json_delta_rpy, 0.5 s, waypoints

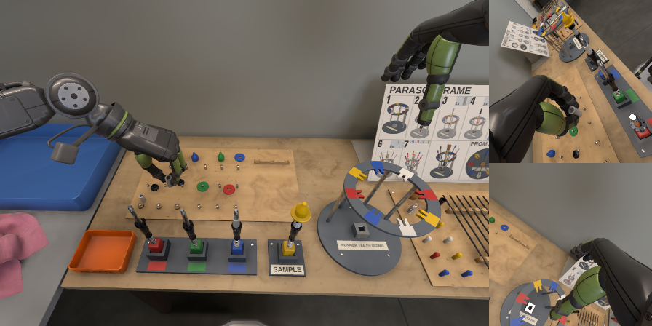R 422 -252 412, 0 0 -100, 100 0 0, 96, tips 15 -12 123, 21 106 124, 4 106 125, -13 107 122, -28 104 102. L 413 165 212, 0 0 -100, -3 100 0, 3, tips 14 -38 124, 24 -59 126, 6 -52 124, -10 -43 56, -22 -42 51. Base. Head 0 49. Camera 100 0 616, 66 0 -75, 0 -100 0

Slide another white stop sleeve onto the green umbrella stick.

{"right": {"position": {"x": 0.3, "y": 0.1, "z": -0.3}, "rotation": {"roll": 0.0, "pitch": -0.1, "yaw": 0.0}}, "left": {"position": {"x": -70.6, "y": -51.8, "z": 48.8}, "rotation": {"roll": 0.1, "pitch": -0.2, "yaw": -2.7}, "grip": 0.00, "thumb": {"thumb_x": 2.1, "thumb_y": -10.6, "thumb_z": -3.5}, "index": {"index_x": -1.8, "index_y": 9.0, "index_z": -3.0}, "middle": {"middle_x": -0.1, "middle_y": 1.9, "middle_z": -0.9}, "ring": {"ring_x": -0.3, "ring_y": -0.3, "ring_z": -0.1}, "little": {"little_x": 0.5, "little_y": 0.5, "little_z": 0.6}}}
